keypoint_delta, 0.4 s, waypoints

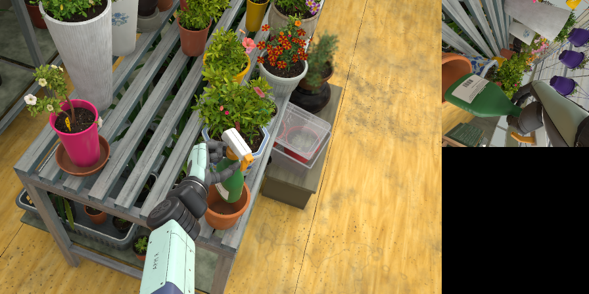R 87 775 528, 83 28 48, -50 -1 87, 22, tips 16 28 124, 23 66 125, 6 64 125, -10 43 56, -22 41 51. Camera 1053, 7 81 58, 100 -8 0

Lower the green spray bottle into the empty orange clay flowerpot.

R501558497491505512506506486t501530488i498484495m500486494r500500500l501499501
